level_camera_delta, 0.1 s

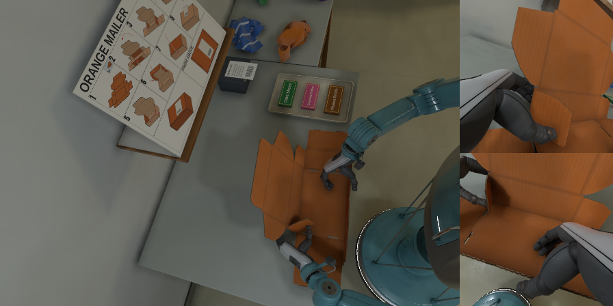R 163 1090 354, 24 80 -55, -86 43 26, 64, tips 15 7 124, 21 87 125, 4 86 124. L 6 1086 229, 17 43 89, 98 0 -19, 61, tips 15 -8 125, 21 -84 125, 4 -85 125. Base. Camera 1906, -17 89 41, 98 18 0

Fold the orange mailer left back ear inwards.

R500510503500500498514t501501500i500500500m496530499 L498501502500500500499t500500500i500500500m500500500 B500500500
